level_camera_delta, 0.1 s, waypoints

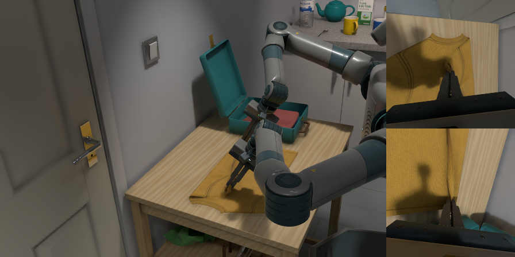R 151 829 1435, -43 87 25, -75 -50 43, 3. L 73 829 1142, -43 87 25, -76 -49 43, 3. Base. Camera 858, -3 47 88, 100 7 0

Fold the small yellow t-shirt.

R500499499500500500499 L499500500500500500497
